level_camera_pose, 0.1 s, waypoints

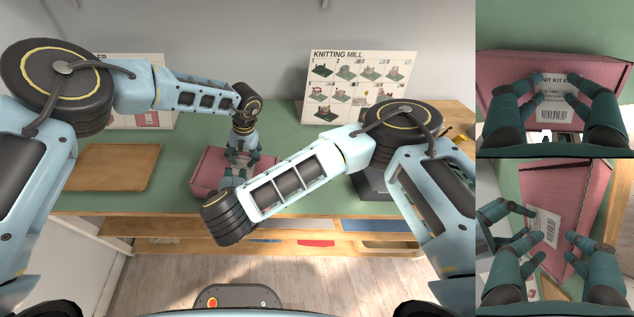R -5 448 265, 7 72 69, -6 69 -72, 30, tips 18 -23 131, 19 23 131, -19 23 131, -19 -23 131. L 17 467 380, 1 100 4, 98 0 -18, 34, tips 18 25 131, 19 -25 131, -19 -25 131, -19 24 131. Base. Head 0 51. Camera 1362, 0 78 63, 100 0 0
R499612316507572569494569428030t500500500i500500500m500500500r500500500 L504617345501600504598500482034t500500500i500500500m500500500r500500500 B500500500 E500500

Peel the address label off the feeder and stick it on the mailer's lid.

R499612312506572569493569428030 L504618345501600504598500483034t500500499i500499500m500493501r500506502
